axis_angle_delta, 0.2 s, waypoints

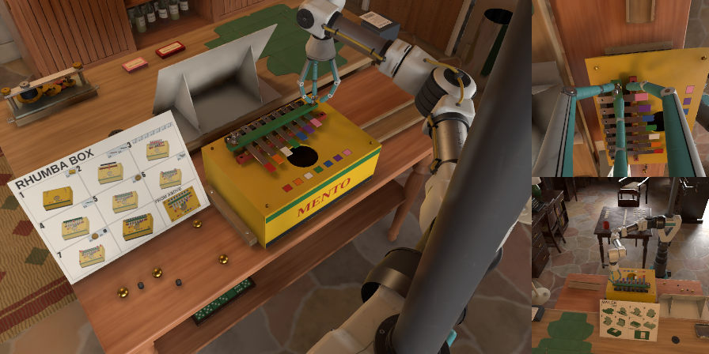R 638 -526 973, 0 0 -100, -78 63 0, 27, tips 0 -20 200, 17 10 199, -17 10 199. Base. Camera -12 245 1759, 49 -44 -76, -66 -75 0

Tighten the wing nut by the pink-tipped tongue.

position: -0.1 0.3 -0.6; rotation: -0.01 -0.01 -1.00 19.6; thumb: 0.0 0.0 0.0; index: 0.0 0.1 -0.1; middle: 0.0 0.0 0.0
base: 0.0 0.0 0.0
